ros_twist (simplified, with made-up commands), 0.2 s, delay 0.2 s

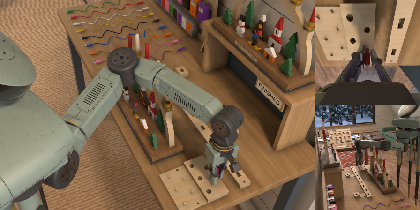R 612 -286 54, 0 0 -100, 92 -38 0, 16. Base. Camera -19 -601 1004, 54 49 -69, 68 -74 1

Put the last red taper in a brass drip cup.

twist: {linear: {x: 0.000, y: 0.000, z: 0.000}, angular: {x: 0.00, y: 0.00, z: 0.00}}
gripper: {position: 0.000}
cmd_vel: {linear: {x: 0.000, y: 0.000}, angular: {z: 0.00}}
